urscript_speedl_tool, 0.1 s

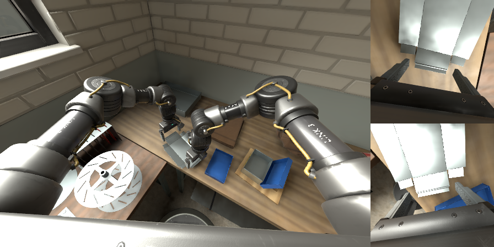R 58 620 294, -2 100 3, 75 0 66, 110. L -85 621 459, 3 100 -3, -75 0 -66, 110. Base. Head 3 49. Camera 1424, 0 75 66, 100 0 0

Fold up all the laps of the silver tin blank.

speedl(in_tool([0.000, 0.002, 0.081, 0.06, -0.07, 0.00]), a=5) # right
rq_move(0) # right
speedl(in_tool([-0.004, -0.001, 0.081, 0.00, 0.00, 0.00]), a=5) # left
rq_move(0) # left
set_base([0.000, 0.000, 0.00])
set_head([0.00, 0.00])
